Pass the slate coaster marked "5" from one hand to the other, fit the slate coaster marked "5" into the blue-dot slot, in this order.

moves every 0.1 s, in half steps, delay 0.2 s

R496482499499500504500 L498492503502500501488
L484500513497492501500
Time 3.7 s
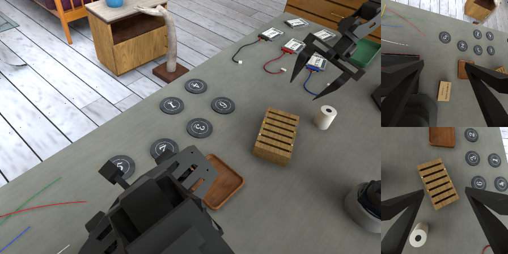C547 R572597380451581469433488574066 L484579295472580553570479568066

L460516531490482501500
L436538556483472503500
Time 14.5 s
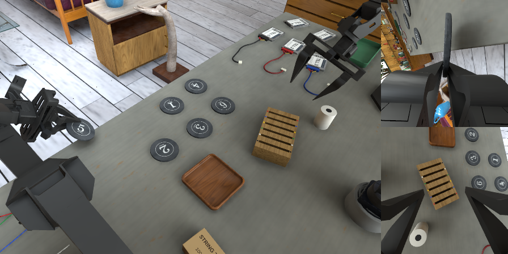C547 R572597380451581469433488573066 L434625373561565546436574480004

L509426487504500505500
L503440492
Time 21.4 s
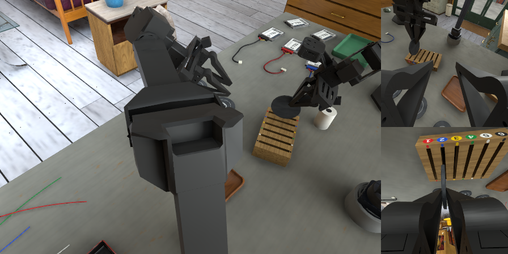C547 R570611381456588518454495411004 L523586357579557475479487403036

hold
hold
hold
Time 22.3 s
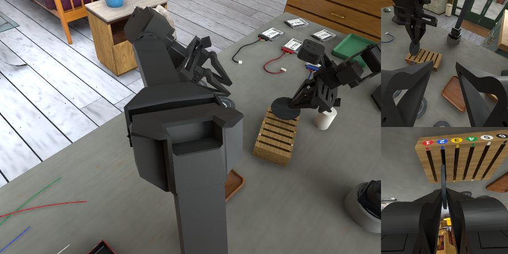C547 R570612381456588518454495411004 L523586357579557475479487403036

R499502494
R497504493
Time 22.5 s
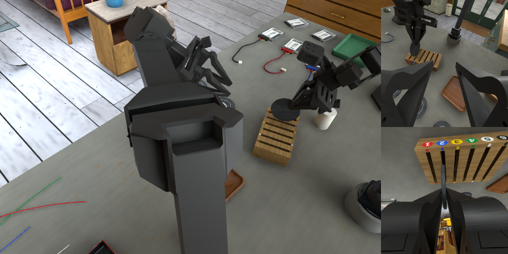C547 R570613381456588518454495411004 L523586357579557475479487403036

R497506493
R499506494
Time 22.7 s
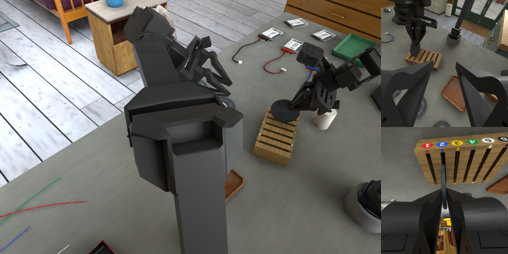C547 R570614381456588518454495411004 L523586357579557475479487403036

R499502494
R499498494
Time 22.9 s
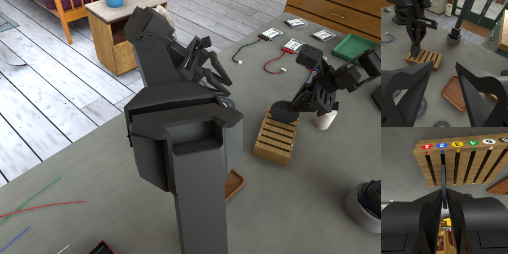C547 R570615381456588518454495411004 L523586357579557475479487403036

hold
hold
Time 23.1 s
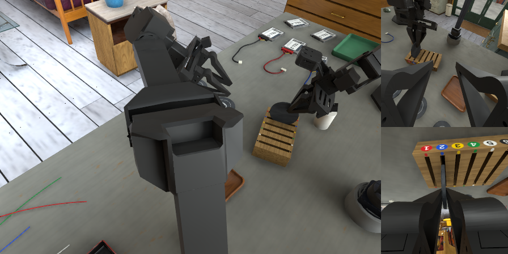C547 R570616381456588518454495411004 L523586357579557475479487403036

R496498495
R495504497
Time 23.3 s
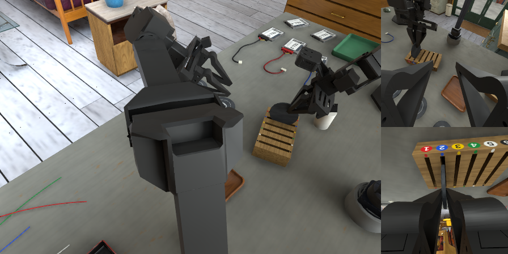C547 R570616381456588518454495411004 L523586357579557475479487403036

R495512497
R497518498501500503500
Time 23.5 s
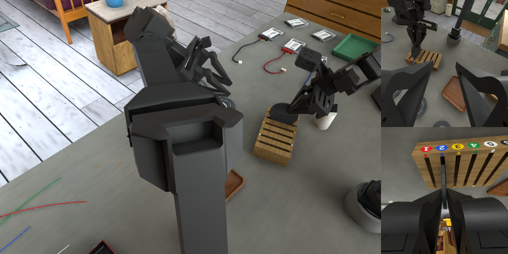C547 R570617381456588518454495411004 L523586357579557475479487403036

R497518498
R497514498
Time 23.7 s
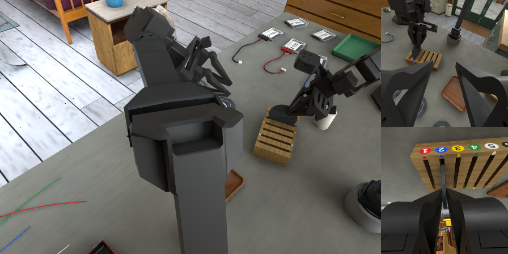C547 R570619381456588518454496411004 L523586357579557475479487403036

R497506498
hold
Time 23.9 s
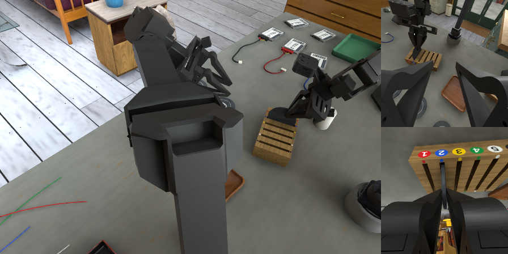C547 R570621381456588519454496411004 L523586357579557475479487403036

hold
R498496496499500504522
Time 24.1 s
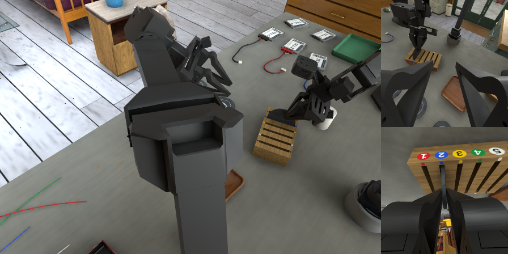C547 R570621381456588519454496411004 L523586357579557475479487403036

hold
R498494496
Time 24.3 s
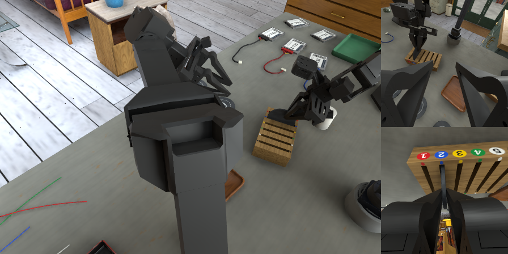C547 R570622381455587519454495412012 L523586357579557475479487403036

hold
hold
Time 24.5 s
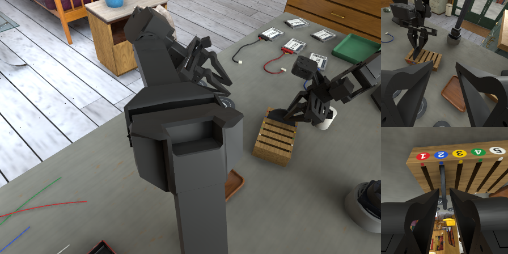C547 R570622381455587519453495412025 L523586357579557475479487403036

hold
R499486494
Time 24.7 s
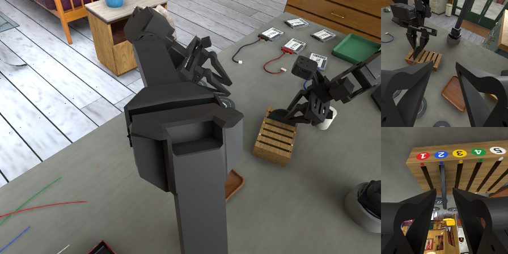C547 R570622381455587519453495412026 L523586357579557475479487403036

R499456490498498503500
R504420483496496507500
R513382480
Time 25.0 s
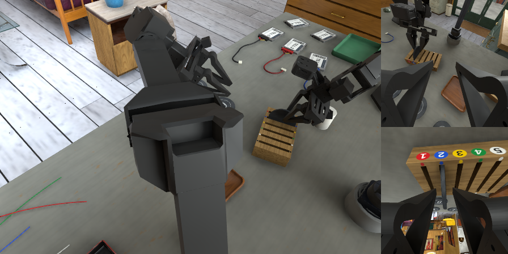C547 R570622381456588520453496412026 L523586357579557475479487403036

R527358482493494510500
R549368492
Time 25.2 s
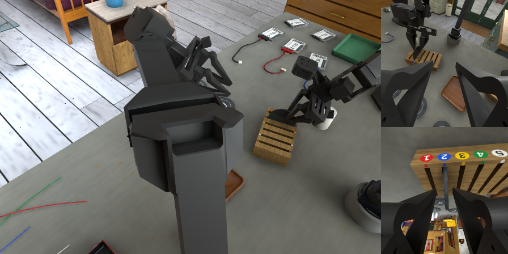C547 R571619381457588519454497411026 L523586357579557475479487403036

R562388501495496504500
R564410504
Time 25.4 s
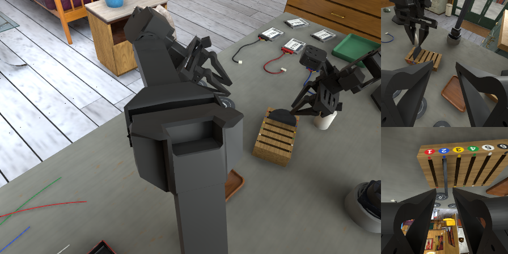C547 R574610380456588518455496411026 L523586357579557475479487403036

R559432506
R539450502
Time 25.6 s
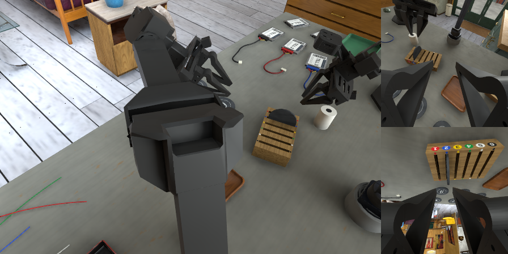C547 R580601381456588517455495411026 L523586357579557475479487403036

hold
hold
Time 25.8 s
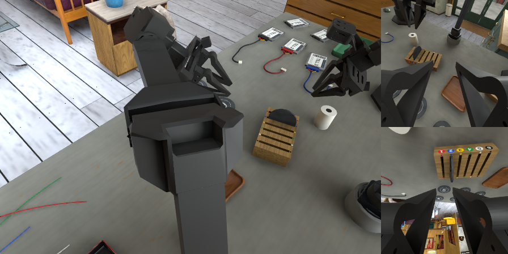C547 R583598381456588517455495411026 L523586357579557475479487403036

hold
hold
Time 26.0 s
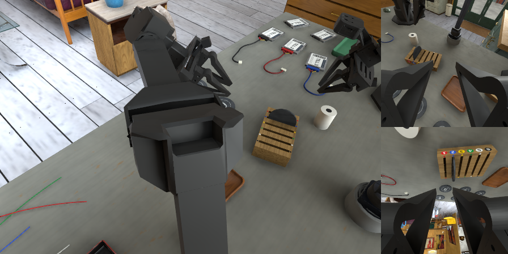C547 R584597382456588517455495411026 L523586357579557475479487403036

hold
hold
